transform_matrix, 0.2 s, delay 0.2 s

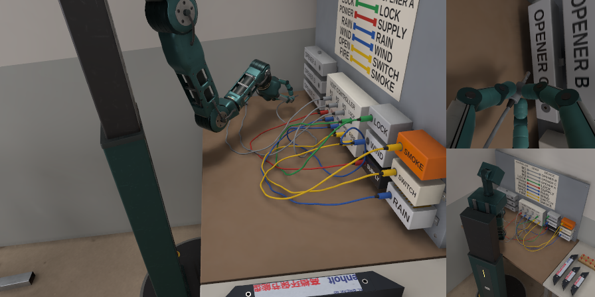R 539 235 70, 84 11 -54, 45 -69 56, 11, tips 0 -16 153, 9 5 150, -14 8 153. Base. Camera -55 -872 605, 21 83 -52, 94 -31 -11
matrix: 0.311 0.454 0.835 0.539 0.712 -0.694 0.112 0.235 0.630 0.560 -0.538 0.070; gripper: 0.011; thumb: 0.000 -0.016 0.153; index: 0.009 0.005 0.150; middle: -0.014 0.008 0.153
base: 0.000 0.000 0.000

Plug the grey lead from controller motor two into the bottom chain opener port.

matrix: 0.496 0.213 0.841 0.540 0.619 -0.767 -0.171 0.204 0.609 0.606 -0.513 0.069; gripper: 0.000; thumb: 0.000 -0.011 0.151; middle: -0.009 0.005 0.150
